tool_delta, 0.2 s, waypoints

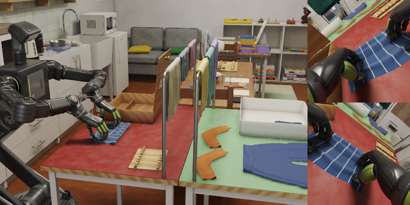R -277 730 1763, 13 99 11, 98 -11 -15, 40, tips 16 20 124, 21 74 126, 4 76 125, -13 73 122, -28 75 109. L -240 730 1912, 8 99 -14, -95 12 28, 41, tips 15 -21 124, 21 -74 125, 4 -79 125, -13 -75 122, -28 -77 109. Base. Camera 1527, 0 30 95, 100 1 0

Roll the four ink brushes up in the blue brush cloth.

R500500500500500500496t499502500i500497500m500497500r500495500l500495500 L500500501500500500498t500499500i500501500m500503500r500504500l500504500
